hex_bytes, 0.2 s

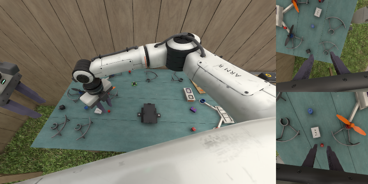R -172 461 234, 0 100 1, 54 0 84, 34. L -418 351 177, 0 100 0, 32 0 -95, 60. Base. Camera 512, 0 80 60, 100 0 0

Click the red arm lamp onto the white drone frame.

7FF807829800800800BB3800800800800800800875800800800
